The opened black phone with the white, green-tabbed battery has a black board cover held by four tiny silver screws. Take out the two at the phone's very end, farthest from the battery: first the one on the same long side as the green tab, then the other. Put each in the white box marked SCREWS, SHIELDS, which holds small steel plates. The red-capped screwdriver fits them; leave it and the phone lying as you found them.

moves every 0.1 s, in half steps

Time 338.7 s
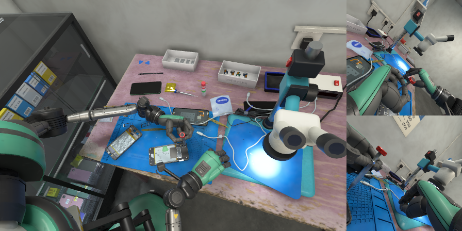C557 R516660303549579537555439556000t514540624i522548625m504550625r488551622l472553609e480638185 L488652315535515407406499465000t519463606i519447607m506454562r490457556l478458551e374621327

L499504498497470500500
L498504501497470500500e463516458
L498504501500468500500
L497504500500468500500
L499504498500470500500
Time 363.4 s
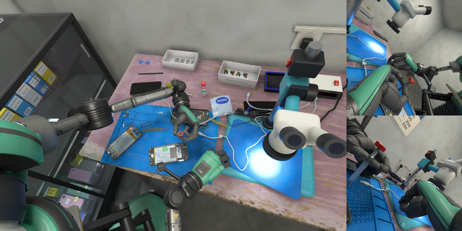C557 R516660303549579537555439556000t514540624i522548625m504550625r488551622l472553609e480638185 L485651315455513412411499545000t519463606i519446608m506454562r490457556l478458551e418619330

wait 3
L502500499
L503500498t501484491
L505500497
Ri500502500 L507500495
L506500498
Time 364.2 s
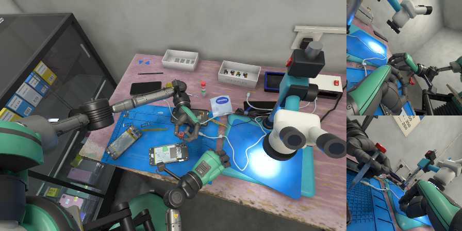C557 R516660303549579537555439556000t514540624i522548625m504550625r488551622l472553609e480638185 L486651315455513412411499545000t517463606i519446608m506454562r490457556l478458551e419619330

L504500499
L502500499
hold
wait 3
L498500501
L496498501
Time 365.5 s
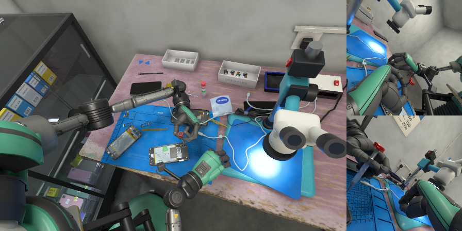C557 R516660303549579537555439556000t514540624i522548625m504550625r488551622l472553609e480638185 L485651315455513412411499545000t517463606i519446608m506454562r490457556l478458551e418619330

hold
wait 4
L500500497
hold
hold
L500502500
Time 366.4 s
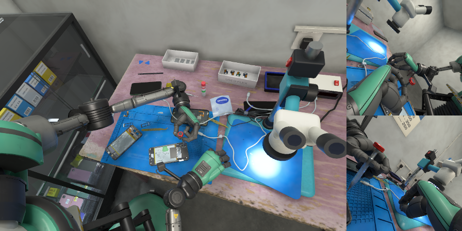C557 R516660303549579537555439556000t514540624i522548625m504550625r488551622l472553609e480638185 L485651315455513412411499545000t517463606i519446608m506454562r490457556l478458551e418619330

hold
L500502500
L502504499
Ri500503500 L503504498503500500500
L504506495
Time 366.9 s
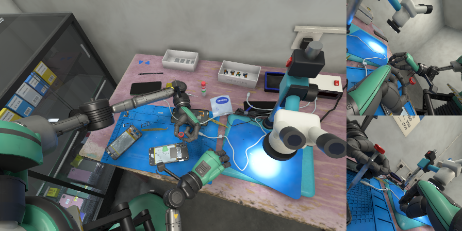C557 R516660303549579537555439556000t514540624i521548625m504550625r488551622l472553609e479638185 L486652315455514412411498545000t518463606i519446607m506454562r490457556l478458551e419619330

L503506498502500499500
L502506499
hold
hold
L499506498501492502500
L497506500501484502500
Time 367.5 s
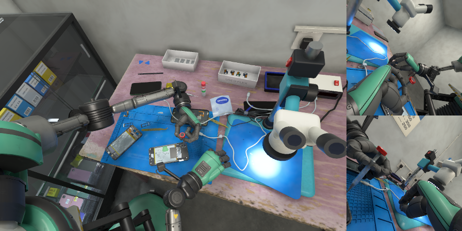C557 R516660303549579537555439556000t513540624i521548625m504550625r488551622l472553609e479638185 L486652314457515411410499543000t518463606i519446607m506454562r490457556l478458551e418619330

L497506502498476501500e448508510
L498506501498472501500
L498506501498470501500
L497506500500470500500
L498504501500470500500
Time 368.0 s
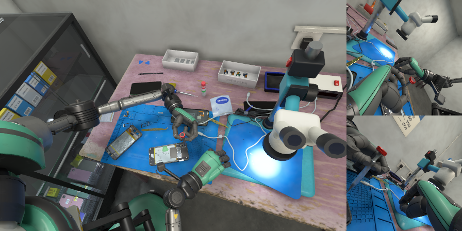C557 R516660303549579537555439556000t513540624i521548625m504550625r488551622l472553609e479638185 L487652314480515403402499520000t518463606i519446607m506454562r490457556l478458551e402621332

L498504501498468501500
L497506500498468501500
L497506500497470500500
L498506501499470498500
L498506501500470500500
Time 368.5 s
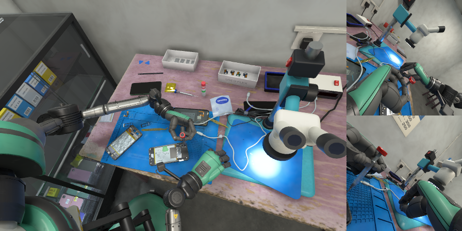C557 R516660303549579537555439556000t513540624i521548625m504550625r488551622l472553609e479638185 L488652314508514401400499492000t518463606i519446607m506454562r490457556l478458551e387622330

L497506500498470501500e445494492
L497506500498470501500
L497506500500470500500
L497506500499468498500
L499506498497468500500
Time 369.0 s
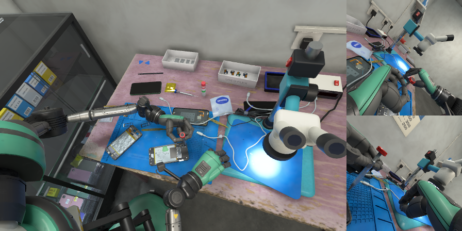C557 R516660303549579537555439556000t513540624i521549625m504550625r488551622l472553609e480638185 L488652315535514407406499465000t518463606i519446607m506454562r490457556l478458551e374621327

L499506498498470501500
L497504500500470500500e465518456
L498504501499470498500
L498506501499468498500
L499506498498470501500
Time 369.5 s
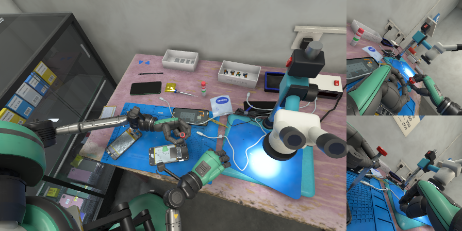C557 R516660303549579537555439556000t514540624i521549625m504550625r488551622l472553609e480638185 L489652315559514421420499440000t518463606i519446607m506454562r490457556l478458551e364625317

L499504498498470501500
L498504501499470498500
L498504501499468498500
L499504498500468500500
L497506500500470500500
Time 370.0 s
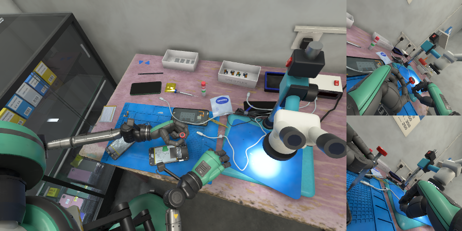C557 R516660303549579537555439556000t514540624i521549625m504550625r488551622l472553609e480638185 L490653316579514440440499420000t518463606i519446607m506454562r490457556l478458551e358628305

L498506501499470498500
L498504501499470498500
L498504501500468500500
L498506501498468501500
Ri501502500 L499506498498470501500
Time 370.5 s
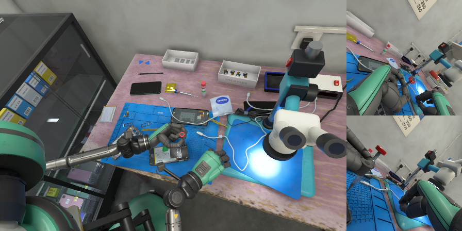C557 R516660303549579537555439556000t514540624i521549625m504550625r488551622l472553609e480638185 L490653317592514464464499407000t518463606i519446608m506454562r490457556l478458551e358633287

L500504500500474500500
L500504500500480500500
hold
L498506501500496500500
hold
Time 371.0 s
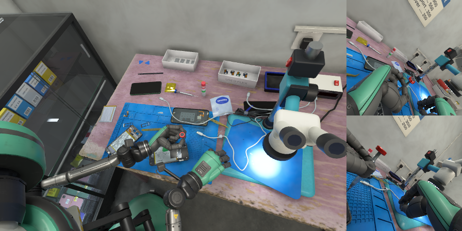C557 R516660303549579537555439556000t514540624i522548625m504550625r488551622l472553609e480638185 L490653317596514478478499403000t518463606i519446607m506454562r490457556l478458551e361635274

hold
L500502500
L500498500
L500494500
L500492500499502498500
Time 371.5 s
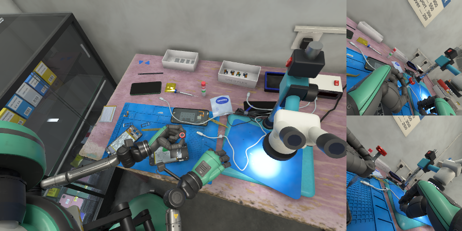C557 R516660303549579537555439556000t514540624i522548625m504550625r488551622l472553609e480638185 L490652317596514478478499403000t517463606i519446608m506454562r490457556l478458551e361635275

L500488500499508498500
L501488502500516500500
L500490503500526500500
L498494501500534500500
L500496500500538500500
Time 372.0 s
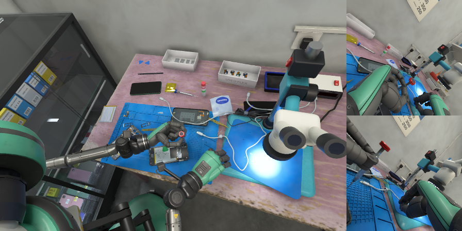C557 R516660303549579537555439556000t514540624i522548625m504550625r488551622l472553609e480638185 L489650317592513463463499407000t517463606i519446608m506454562r490457556l478458551e356631292

Ri500502500 L501498502501538502500
L501498502501538502500e506470581
L500500500500538500500
L500500500500536500500
L498500501501536502500e523476560
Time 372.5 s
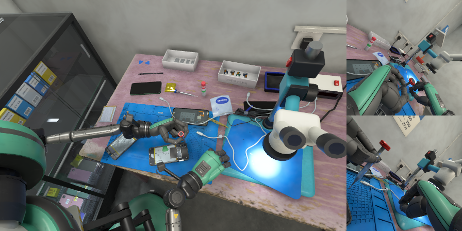C557 R516660303549579537555439556000t514540624i522548625m504550625r488551622l472553609e480638185 L489649316571513431431499428000t517463606i519446608m506454562r490457556l478458551e359624312

L500500503501536502500
L501500502500536500500
L501500502498536501500t503485491
L500500500501538502500
L500498500501538502500
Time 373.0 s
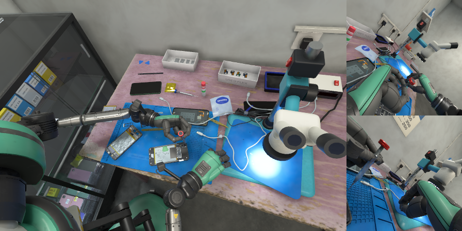C557 R516660303549579537555439556000t514540624i522548625m504550625r488551622l472553609e479638185 L488649315543513411410499456000t517463606i519446608m506454562r490457556l478458551e369621324

L501498502500536500500
L501500502500536500500
L500500500501536502500
L500500500501536502500
L500500500501536502500
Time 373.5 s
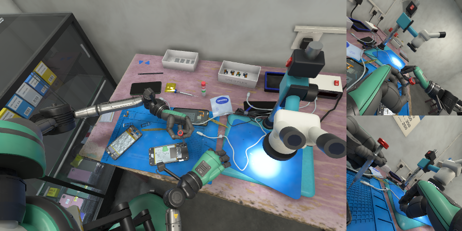C557 R516660303549579537555439556000t514540624i522548625m504550625r488551622l472553609e479638185 L487649315511513401401498489000t518463606i519446608m506454562r490457556l478458551e383621330

L502498499500538500500e566496517
L502498499500538500500
L500498500501536502500
L500498500501536502500
L500500500500536500500
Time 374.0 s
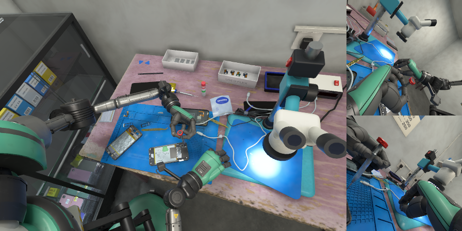C557 R516660303549579537555439556000t514540624i522548625m504550625r488551622l472553609e480638185 L485649315476513404403498524000t518463606i519446608m506454562r490457556l478458551e402620333

L500500497500536500500
L500500497500530500500
L502502499502520499500
L500506500503510500500
L498508501
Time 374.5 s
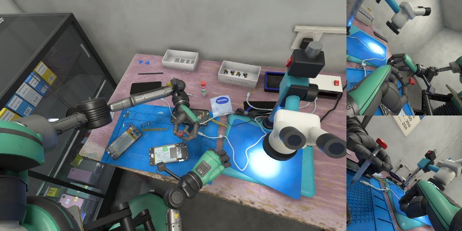C557 R516660303549579537555439556000t514540624i522548625m504550625r488551622l472553609e480638185 L485650315455513412411498545000t518463606i519446608m506454562r490457556l478458551e417618331

L499506498500500500500
Ri500503500 L499504498
hold
L500500500
hold
hold
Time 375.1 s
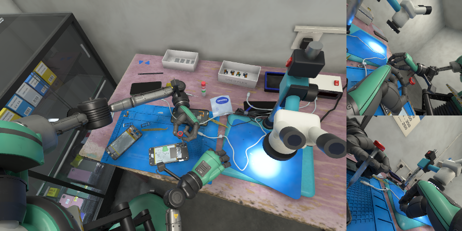C557 R516660303549579537555439556000t513540624i521548625m504550625r488551622l472553609e480638185 L485651315455513412411498545000t518463606i519446608m506454562r490457556l478458551e417619331

Lt503485492
hold
hold
L502500499
L503502498
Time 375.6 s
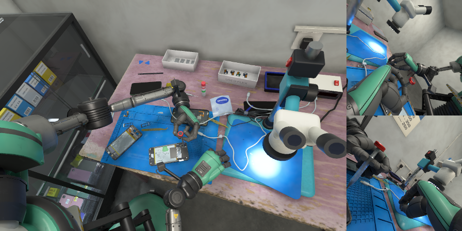C557 R516660303549579537555439556000t513540624i521548625m504550625r488551622l472553609e480638185 L485651315455513412411498545000t518463606i519446608m506454562r490457556l478458551e417619331

hold
L502502499
L500502500
L500502500
L500504500
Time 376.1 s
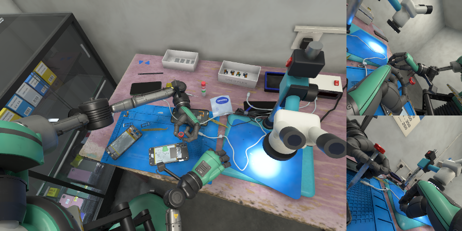C557 R516660303549579537555439556000t513540624i521548625m504550625r488551622l472553609e480638185 L485652315455513412411498545000t518463606i519446608m506454562r490457556l478458551e418619331

L500504500
L502504499502500499500
L503506498
L502506496
L500504497501500502500
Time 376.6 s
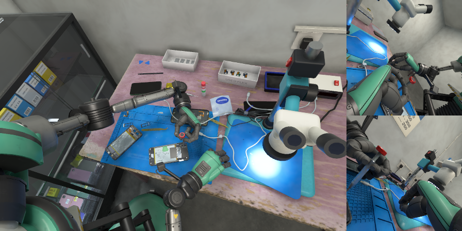C557 R516660303549579537555439556000t513540624i521548625m504550625r488551622l472553609e480638185 L486652314455514412411499545000t519463606i519446607m506454562r490457556l478458551e419619330

hold
hold
L498506501500492500500
L498506501500484500500
L498506501500478500500
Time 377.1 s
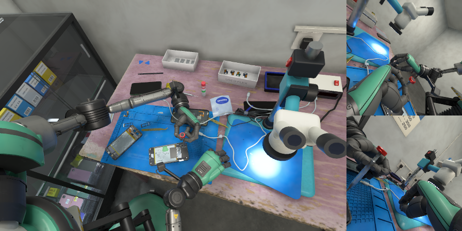C557 R516660303549579537555439556000t513540624i521549625m504550625r488551622l472553609e480638185 L486652314462515409408499538000t519463606i519446607m506454562r490457556l478458551e415620331

L498506501498472501500
L498504501498470501500
L497504500500470500500e433504503
L497504500498468501500
L497504502498468501500
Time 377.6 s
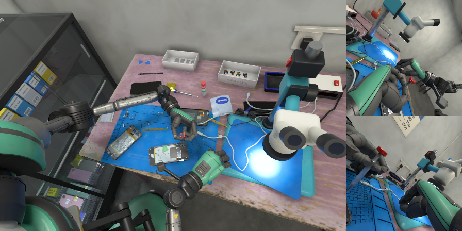C557 R516660303549579537555439556000t513540624i521549625m504550625r488551622l472553609e480638185 L487652314488514402401499512000t519463606i519446607m506454562r490457556l478458551e399622332

L497506502500470500500
L497504500500470500500
L497504500498470501500
L497506500498470501500
L498506501500468500500
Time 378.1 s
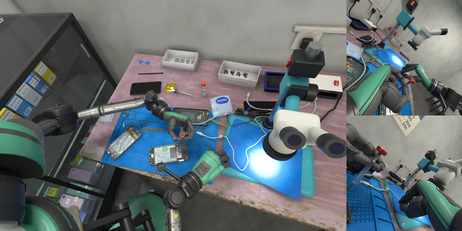C557 R516660303549579537555439556000t513540624i521549625m504550625r488551622l472553609e479638185 L488652315516515402401499484000t519463606i519446607m506454562r490457556l478458551e384622330

L499504498500468500500e449496487
L497504500498470501500
Ri501502500 L497506500497470500500
L499506498499470498500
L499504498500470500500
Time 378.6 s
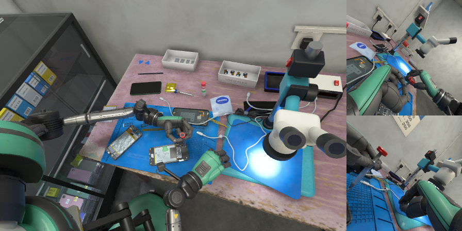C557 R516660303549579537555439556000t514540624i522548625m504550625r488551622l472553609e479638185 L488652315540514409408499460000t519463606i519446607m506454562r490457556l478458551e372622325

L498504501498468501500e463516458
L498504501497468500500
L499504498499470498500
L499504498500470500500
L498504501500468500500
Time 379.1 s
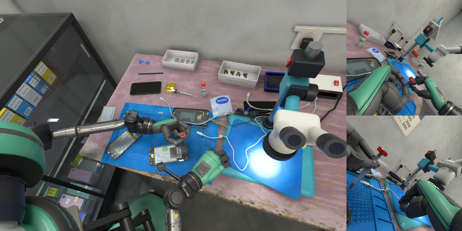C557 R516660303549579537555439556000t514540624i522548625m504550625r488551622l472553609e479638185 L489653315565514426425499434000t519463606i519446607m506454562r490457556l478458551e363625315

L498504501499470498500
L497504500499470498500
L499504498498468501500
L500504500500468500500
L498504501500470500500
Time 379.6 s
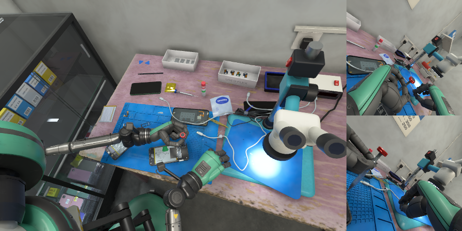C557 R516660303549579537555439556000t514540624i522548625m504550625r488551622l472553609e479638185 L490653316583514447446499416000t519463606i519446607m506454562r490457556l478458551e358629301

L498504501499470498500
L497504500499470498500
L498504501500468500500
Ri500502500 L498504501498470501500
L498504501498474501500
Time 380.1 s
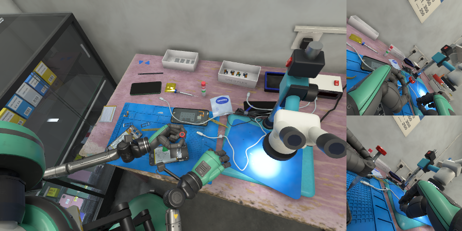C557 R516660303549579537555439556000t514540624i522548625m504550625r488551622l472553609e479638185 L490653317595514471471499404000t519463606i519446607m506454562r490457556l478458551e359634282

L498504501500480500500
L500506500500488500500
hold
hold
hold
Rt501503499 L498502501
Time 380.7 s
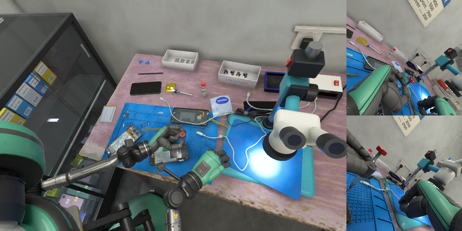C557 R516660303549579537555439556000t514540624i522548625m504550625r488551622l472553609e479638185 L490653317596514478478499403000t519463606i519446607m506454562r490457556l478458551e361635273

L498498501
L500494500
L500490500
L498488501500508500500
L500488500500518500500
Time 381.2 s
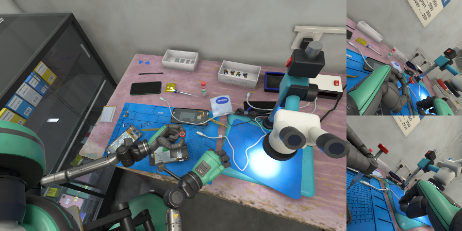C557 R516660303549579537555439556000t513540623i522548625m504550625r488551622l472553609e479638185 L490651317596514476475499403000t519463606i519446608m506454562r490457556l478458551e359634278

L501490502499528498500
L501492502500534500500
L500496500500536500500
L500498500500536500500
L498500501500538500500e505472577
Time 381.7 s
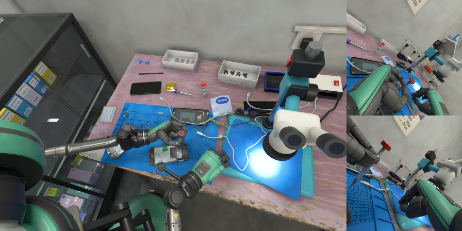C557 R516660303549579537555439556000t513540623i522548625m504550625r488551622l472553609e479638185 L489650316584513448448498415000t519463606i519446608m506454562r490457556l478458551e356628301

L500500503501538502500
L500500503501536502500
L501500502500536500500
Ri500503500 L500500500500538500500
L500498500501538502500
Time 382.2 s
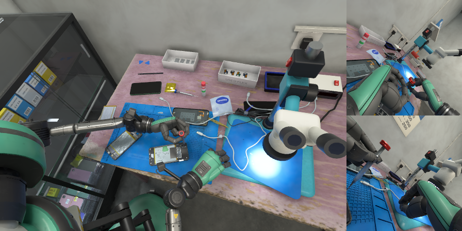C557 R516660303549579537555439556000t513540623i521548625m504550625r488551622l472553609e480638185 L488649316561513422421499438000t519463606i519446608m506454562r490457556l478458551e362622318

L501498502501536502500
L501500502500536500500
L500500500500536500500
L500500500501536502500
L501500502501536502500
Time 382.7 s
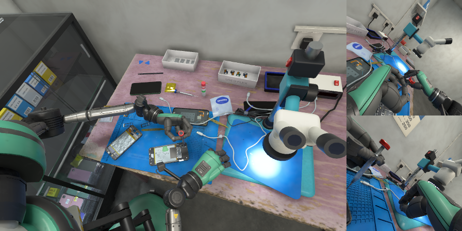C557 R516660303549579537555439556000t513540623i521548625m504550625r488551622l472553609e480638185 L487649315531513406405499469000t519463606i519446608m506454562r490457556l478458551e374621327

L500500503501536502500
L500498500500536500500
L502498499500538500500
L502500499501538502500e568496516
L500500500501536502500
